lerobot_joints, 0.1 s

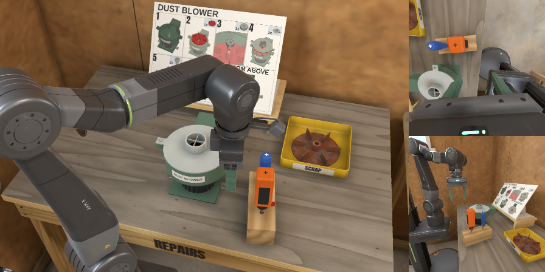R joints 35 1 97 0 81 44, 274 -233 282, 0 0 -100, -98 -18 0, 68. Torso joints 437. Base. Camera -324 -365 997, 68 22 -70, 28 -96 -3
{"j1.pos": 35.3, "j2.pos": 1.4, "j3.pos": 97.2, "j4.pos": -0.2, "j5.pos": 81.2, "j6.pos": 44.5, "grip.pos": 62, "t1.pos": 436.9, "forward.pos": 0.0, "left.pos": 0.0, "turn_left.pos": 0.0}

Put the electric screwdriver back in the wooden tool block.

{"j1.pos": 34.4, "j2.pos": -1.7, "j3.pos": 101.3, "j4.pos": -0.1, "j5.pos": 80.4, "j6.pos": 45.4, "grip.pos": 62, "t1.pos": 436.9, "forward.pos": 0.0, "left.pos": 0.1, "turn_left.pos": 0.0}
